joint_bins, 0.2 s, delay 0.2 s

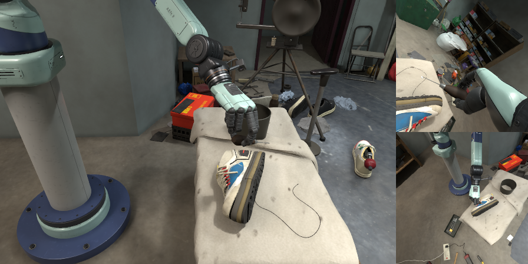R joints -16 87 -60 77 50 10 20, 652 -319 656, 3 -31 -95, 58 -77 27, 23, tips 15 27 124, 24 65 126, 7 66 125, -10 42 56, -22 42 51. Camera 534 -874 1051, 2 83 -56, 100 -3 0

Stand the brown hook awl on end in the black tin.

110 133 119 131 119 127 124 22 128 128 128 128 128 128 128 128 128 128 128 128 128 128 128
